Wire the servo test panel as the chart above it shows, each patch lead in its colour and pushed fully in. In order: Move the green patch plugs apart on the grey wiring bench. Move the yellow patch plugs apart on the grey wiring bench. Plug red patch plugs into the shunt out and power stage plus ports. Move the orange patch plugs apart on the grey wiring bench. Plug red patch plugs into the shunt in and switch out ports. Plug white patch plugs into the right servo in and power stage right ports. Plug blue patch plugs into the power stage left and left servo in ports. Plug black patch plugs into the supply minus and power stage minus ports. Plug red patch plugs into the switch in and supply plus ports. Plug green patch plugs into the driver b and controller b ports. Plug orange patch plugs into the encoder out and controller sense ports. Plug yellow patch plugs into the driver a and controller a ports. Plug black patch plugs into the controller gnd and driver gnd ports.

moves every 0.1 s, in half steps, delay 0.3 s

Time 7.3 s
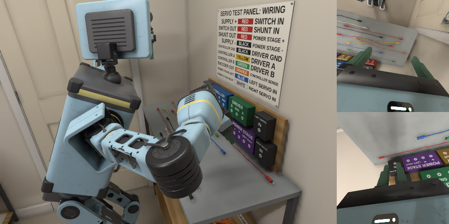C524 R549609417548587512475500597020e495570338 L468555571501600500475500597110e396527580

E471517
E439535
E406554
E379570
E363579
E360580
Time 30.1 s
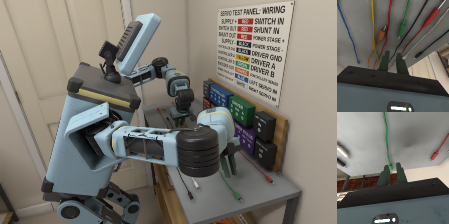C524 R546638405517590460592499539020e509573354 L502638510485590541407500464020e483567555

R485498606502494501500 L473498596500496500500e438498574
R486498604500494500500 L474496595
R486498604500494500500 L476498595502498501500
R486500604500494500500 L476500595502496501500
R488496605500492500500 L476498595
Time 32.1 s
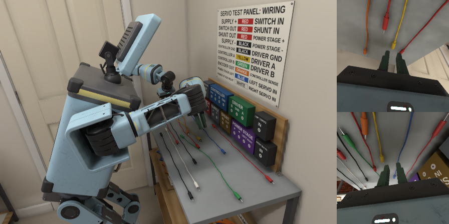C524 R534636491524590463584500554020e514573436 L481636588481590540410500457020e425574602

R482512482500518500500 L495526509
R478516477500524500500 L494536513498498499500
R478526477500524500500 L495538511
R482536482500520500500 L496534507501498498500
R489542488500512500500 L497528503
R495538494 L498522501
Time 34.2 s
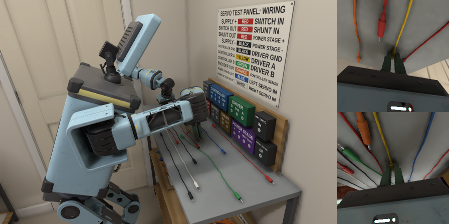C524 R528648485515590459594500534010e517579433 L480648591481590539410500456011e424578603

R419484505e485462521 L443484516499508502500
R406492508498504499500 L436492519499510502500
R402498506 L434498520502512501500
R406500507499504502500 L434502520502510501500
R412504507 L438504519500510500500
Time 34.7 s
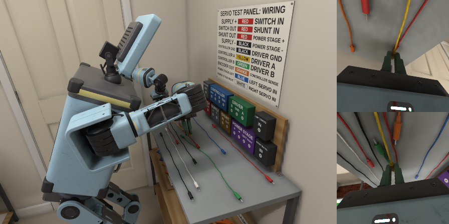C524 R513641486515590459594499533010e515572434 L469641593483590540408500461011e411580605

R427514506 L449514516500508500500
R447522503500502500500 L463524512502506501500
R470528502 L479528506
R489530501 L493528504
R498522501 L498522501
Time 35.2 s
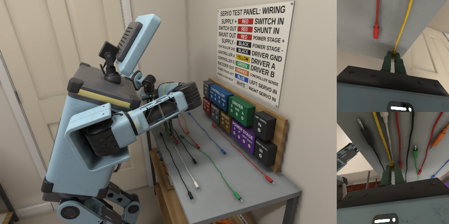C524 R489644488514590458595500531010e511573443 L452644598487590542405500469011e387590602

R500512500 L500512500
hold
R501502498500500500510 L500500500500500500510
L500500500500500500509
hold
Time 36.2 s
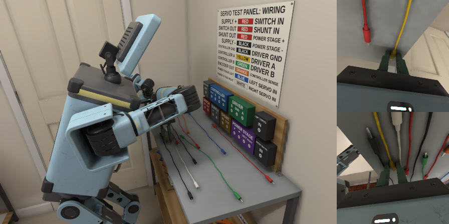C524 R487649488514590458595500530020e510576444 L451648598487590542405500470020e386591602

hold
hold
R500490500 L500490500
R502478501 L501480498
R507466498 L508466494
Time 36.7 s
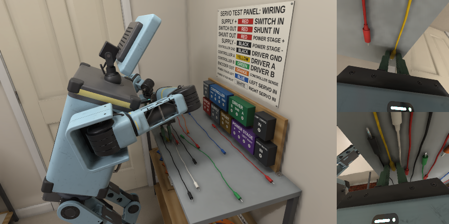C524 R487649488514590458595500530020e510576444 L451648598487590542405500470020e386591602

R517458492 L520458489
R534460483500502500500 L544460480
R554470474 L568468468
R570482469500502500500 L587480459498498501500
R579490465500502500500 L598490452e627448500
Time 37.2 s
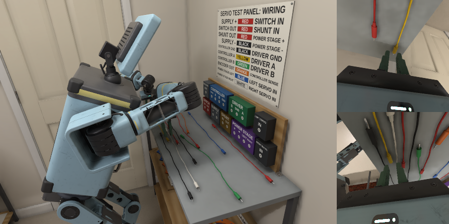C524 R490641487514590458595500530020e511572442 L454641597487590542405501470020e388589602

R582494462 L603494449e630446491
R583496460500502500500 L603494449501498498500
R575498464500502500500 L593496455
R565498469500502500500 L583498460
R548498479 L561498470498500499500
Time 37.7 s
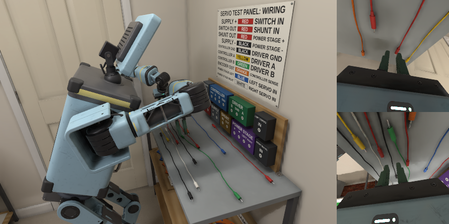C524 R512637477512590458596500528020e518569426 L482637584486590542405500468020e425575603

R531498486498502499500 L539500480
R514500494 L517500492
L504500499500500500500
R500500500
L500500500
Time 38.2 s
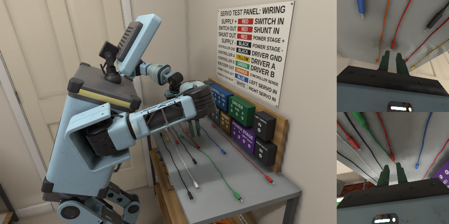C524 R523636472511590457596500526020e520569420 L496636577486590541405500468020e440572598

R500502500 L500502500
R501510498e501494498 L499506502
R502520494e499502498 L498512506
R503532488500498500500 L497520510500498500500
R506540487 L497526512
R507540492 L497532512500496500500
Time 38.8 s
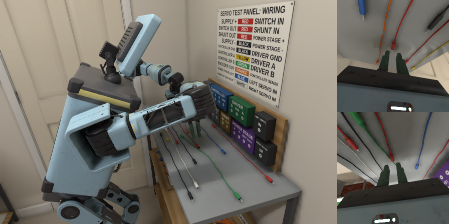C524 R523639471512590457596500527020e520569420 L496638577486590541405500468020e441573597

R507528496 L497530512
R510518501 L497526510
R513508504 L498522506
R513506504 L499520502
R510508503 L500516500
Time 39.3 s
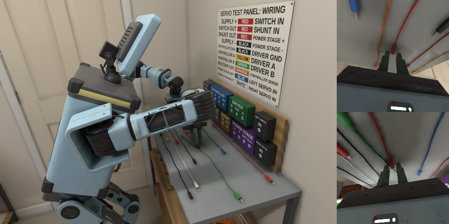C524 R525647469512590458596500527020e521573419 L495644580485590541406500465020e440576598

R506508502 L501510498
R502506501 L500506500
L500504500
hold
hold
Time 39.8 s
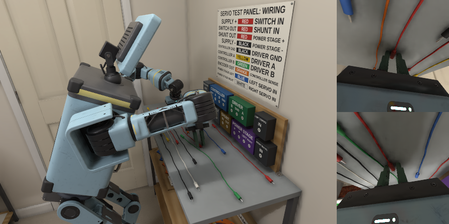C524 R528649470512590458596500527020e521575420 L495649580485590541406500466020e441578598

R500502500502500501480 L500500500500500500480
hold
R500502500500500500500
hold
hold
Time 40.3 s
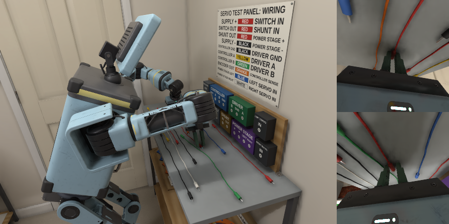C524 R528649470512590458596500527013e521575419 L495649580485590541406500466011e441578598

hold
R498490501 L501490498e500486500
R497478503 L499476496e501484496
R494456505500498500500 L499454489
R496438507502496499500 L501440482500502500500
R500434506505490497500 L510436467501512498500
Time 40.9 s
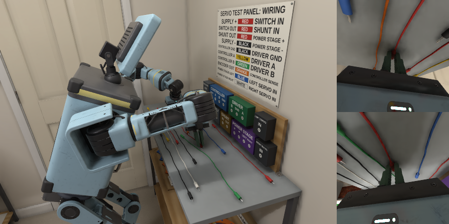C524 R527648470512590458596500527011e521574419 L495648580485590541406500466011e440576598

R510434503508482494500 L522434452499522498500
R521442498515472492500 L538440436497532497500
R530448496520464489500 L548448423497540495500e545464469
R535452496520458487500 L555454412498544493500
R534454498520456487500 L558456409498546493500
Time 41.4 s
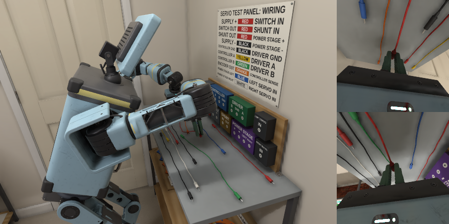C524 R528633471517591462594497535011e520566416 L497633573490590542403501474011e442571597

R534464498522456488500 L558464409497548495500
R534470498522456488500 L559470407496550493500
R534482498522456488500e496504424 L560480403496552493500e545482459
R532490499522458488500 L560488403496552493500e547486454
R530494498522458488500 L561492401496552493500e547494454
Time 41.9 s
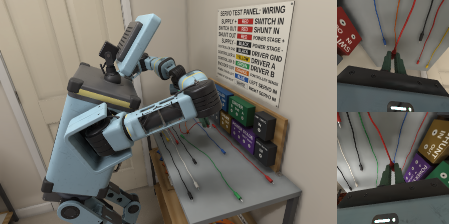C524 R537620470538592494570476567011e520560395 L513620548513591539402506519011e458562585

R530496496522458488500 L561498399496550493500e544500457
R530504496522458488500 L559506401496550493500
R530512498522456488500 L558512403497550491500
R528522498522456488500 L558524404497550491500
R528530498523456486500 L558532403496550493500
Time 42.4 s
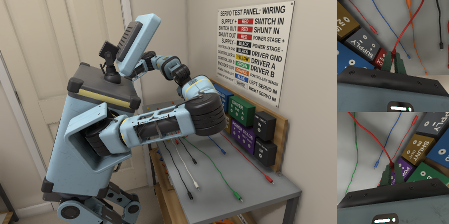C524 R546618470544585529536454581011e518566375 L529618522534591524422512561011e470561572

R526536497522458488500 L555536406496548493500
R526538497522460490500 L553538413496546493500
R527540500517468491500 L550540431496536493500e529530459
R529540502513476491500e498526493 L543540452497526495500
R526536504507486496500e503518505 L535536475499516498500
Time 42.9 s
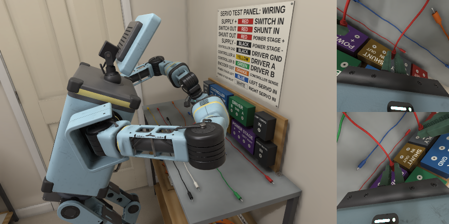C524 R553625469534572561497436577011e514580360 L544625495545589503458518589011e481569559

R522524504503494497500 L527528493499508498500
R512520503 L516522503
R508510500500500500500 L509510505
hold
R500500500
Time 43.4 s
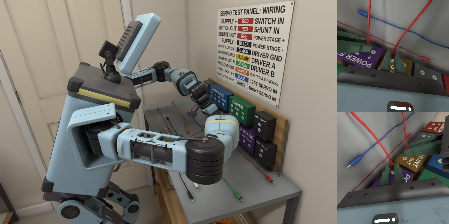C524 R559634469527565571482430570011e514585360 L553634486547588493475521595011e485574554

hold
hold
hold
R503502503 L501500502
R507502504 L505502504
R509502505 L507504504499500502500
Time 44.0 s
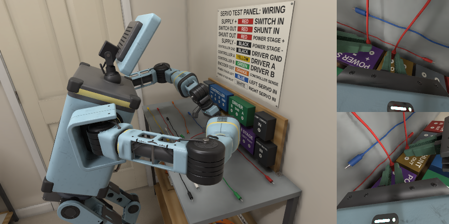C524 R560635470527565571482430570011e515586361 L554635487547588493476521595011e485575554

R509502505 L507502504
R510502503 L507500504
R510502503 L510500503
R512500503 L512500503
R512500503 L512500503
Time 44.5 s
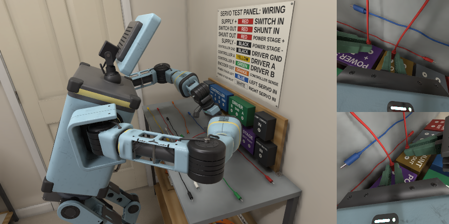C524 R562636471527565571482431570011e515586363 L556636488547588493475521595011e485575554

R514498502 L513500504
R516498503 L517498505
R518498503 L519498506
R518498503 L519498506
R522498504 L519498506
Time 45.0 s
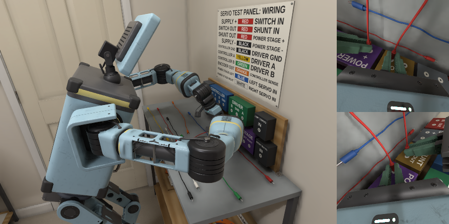C524 R564636471526565571482431570011e516587364 L558636488546589492476521595011e486576553

R525498505 L523498507
R525498505 L523498507
hold
hold
R512498502 L510498503
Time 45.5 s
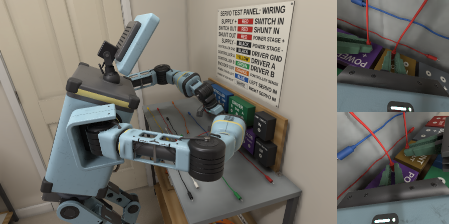C524 R566636472525566571482431570011e517587366 L560636489545589492475521595011e486577552

R506498500503502497510 L504498501501500496510
R504498499501502496509 L504498501501500496509
hold
hold
R498500499 L498498501
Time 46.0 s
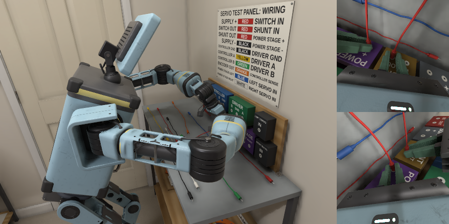C524 R567635472526565571482431570019e517587365 L561636489546588493476520595020e486576552

R495496494 L494494500
R493490488 L489486503500498500500
R488484484499506502500 L481480513500494500500
R481484486494514505500 L475476528499490502500
R475490493489524509500 L469480554501482504500
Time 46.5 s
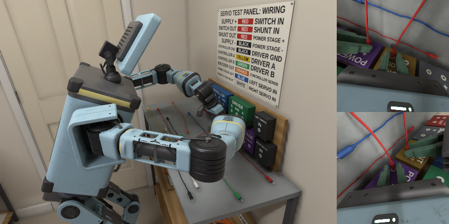C524 R566635470527565571482431570020e516586363 L560634489547588493475521595020e486575553

R472496504486534512500e508464521 L468488578503474505500
R469502512481544515500 L467498597505466506500
R470502516479550515500 L466502607505462506500
R470504518481552515500 L467504609505460506500
R468506518480552517500 L467504609505460506500
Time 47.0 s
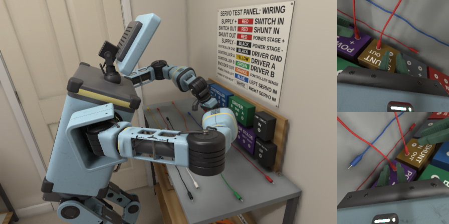C524 R559632470537574556506438578020e517579366 L552630505545589504457518588020e479571564

R466508517478552517500 L467506611504460507500
R465506519478552517500 L466506609504462507500e462494545
R463506518480550517500e509476595 L466506607505462506500e461494541
R464506516480550517500 L466508609505460506500e463500539
R464506516479550515500 L466508607505460506500e462502537
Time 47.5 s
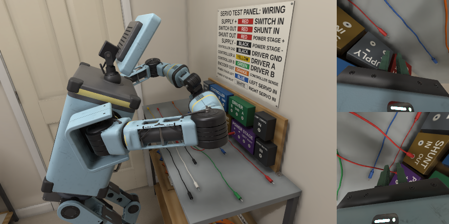C524 R551634474544586524547455576020e521574382 L544631532537591520429513570020e471570575

R461506518478550517500 L464508608504462507500e463504535
R459506519478550517500 L464508608505462506500e463504533
R459506519478550517500 L464510606505462506500e467508528
R459506519478552517500 L464510606505460506500e470508524
R459506519481550515500 L465510604505460506500e470510522
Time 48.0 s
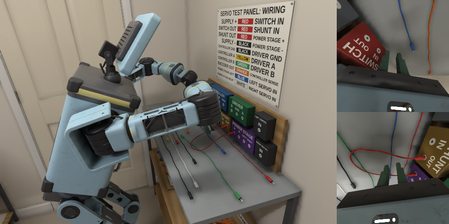C524 R540635479531594485586479547020e522570411 L533633564521591536407506537020e459571587

R461504520481546513500e478502568 L467508599505464506500e475506520
R464502516484540512500e477496562 L470508587503468505500e480506517
R475500513487530509500e481498544 L477506562503478503500e488504511
R483502508492518506500e488500528 L487506538501486502500
R493502502497508503500 L495502517502492501500
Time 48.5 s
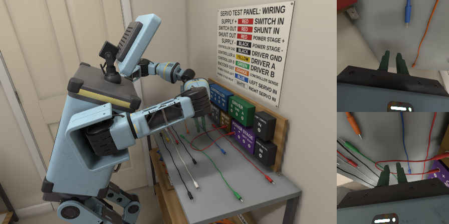C524 R530636484508592461599496510020e518573428 L525636588504590543400501507020e452573592

hold
R500502500
R500500500500500500500
B500500501
B497505510
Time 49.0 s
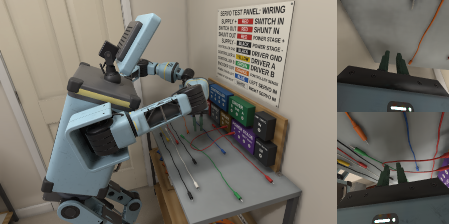C524 R527637485500590456600500499020e515572435 L522637596499590544400500497020e450573593

B493513524
B489520537
B488522540
L497500503 B490518534
B495510518
hold
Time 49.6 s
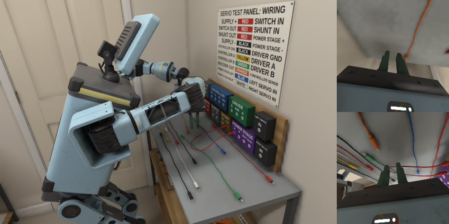C524 R522637496502590456600500505020e513573445 L510636606496590544400500491020e438573599

hold
hold
hold
hold
hold
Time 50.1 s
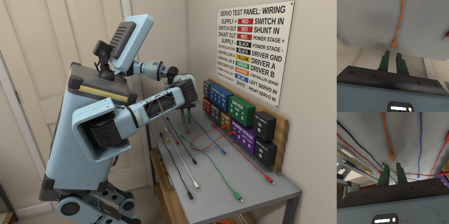C524 R515637507505590456599500511020e509572456 L497636616493590544401500485020e425573605

hold
R499510497500502500500 L499510502
R498520495 L498520505
R500534491500504500500 L498536510
R500544489500506500500 L498544510
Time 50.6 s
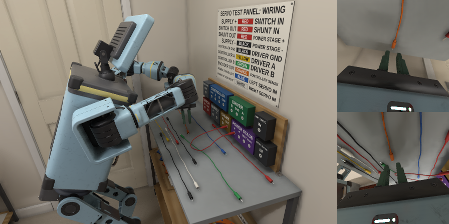C524 R515637507505590456599500511020e509572456 L497636616493590544401500485020e425573605

R500544491499506502500 L497544507500498500500
R500536496 L498534505
R499524497 L498524504
R498514499 L500514500
R500506500 L500506500
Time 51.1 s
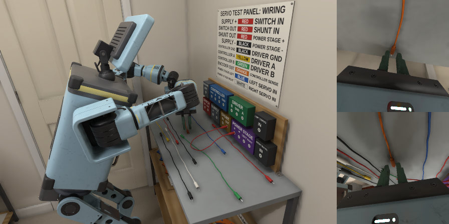C524 R515645505503590456600500507020e511577455 L496645618493590544401500484020e425577605

hold
hold
R500502500502500501481 L500500500500500500480
hold
R498502499500500500500
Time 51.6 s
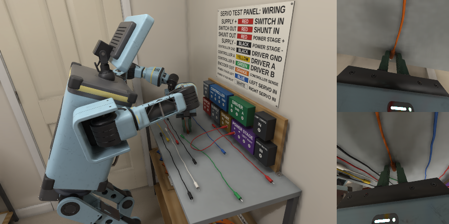C524 R515649505503590456600500507019e511579455 L496649619493590544401500484020e426579605

hold
hold
hold
R497492501 L500490500
R494482499 L499480497500502500500
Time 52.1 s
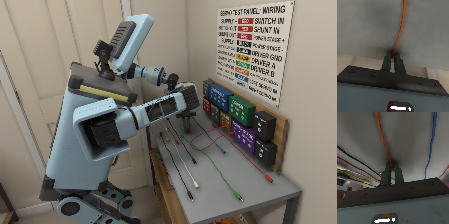C524 R515649505503590456600500507011e511579454 L496649619493590544401500484011e426579605

R484470497500504500500 L506470496500506500500
R472466494500508500500 L517468496500512500500
R459474493500510500500 L534474497500520500500
R451488492499514502500 L544488500500524500500
R458506492499514502500 L543506501500522500500
R468520493500510500500 L534520502500518500500
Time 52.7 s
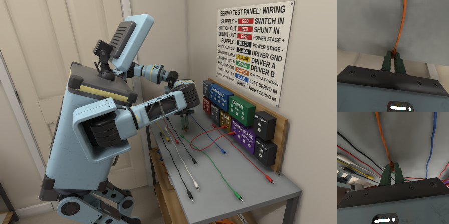C524 R510643504501590456600500503011e511575453 L498643618496590544400500490011e426576605

R480528496500506500500 L521528503
R492530499 L509528500501504498500
R498522499 L502522501
R500512500 L500512500
L500504500
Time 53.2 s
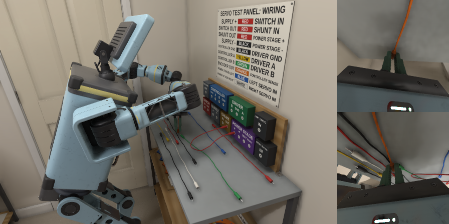C524 R502646503498590456600500494011e512577452 L507645618502590544400500505011e431578603

R500504500500500500510 L500502500499500502510
R500504500500500500509 L499502502499500502509
L500500500
hold
hold
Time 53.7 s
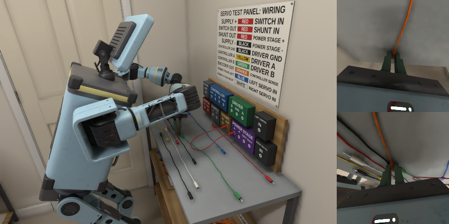C524 R502648503497590456600500494020e512579453 L507649618502590544400500506021e431579603

hold
hold
L500498500
R500494500 L500490500
R500484500 L500480500
